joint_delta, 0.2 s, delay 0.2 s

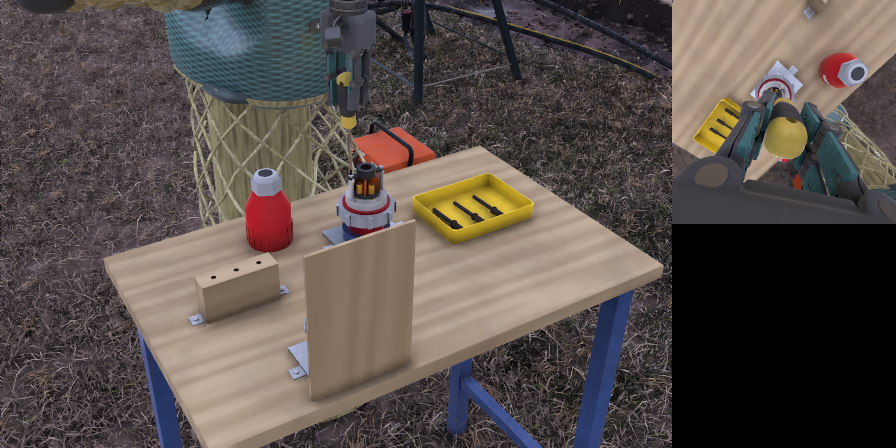R joints 116 54 78 121 -74 -91 135, 610 -203 316, 2 -3 -100, -94 -35 -1, 31. Torso joints 728. Base. Camera 1723 -943 913, -71 45 -54, 55 84 -2

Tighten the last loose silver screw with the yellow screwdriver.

R504500500498507498495491 B500500500
